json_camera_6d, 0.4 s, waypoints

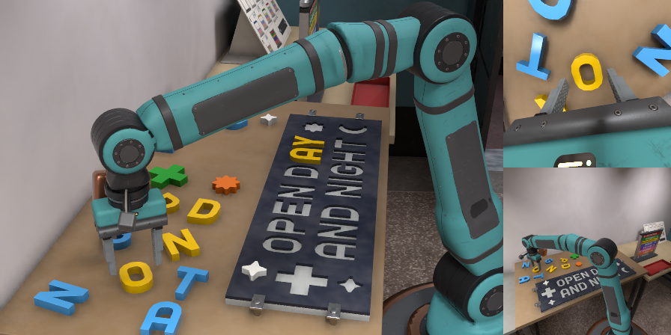R -195 157 1148, 0 88 47, -93 18 -32, 66. Base. Camera 718, 0 -88 -47
{"arm": {"position": [-0.195, 0.157, 1.148], "rotation": [0.367, 0.439, -0.820, -0.930, 0.177, -0.321], "gripper": 0.066}, "base": [0.000, 0.000, 0.000]}

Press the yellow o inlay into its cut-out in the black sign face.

{"arm": {"position": [-0.195, 0.175, 1.158], "rotation": [0.364, 0.436, -0.823, -0.931, 0.175, -0.319], "gripper": 0.066}, "base": [0.000, 0.000, 0.000]}
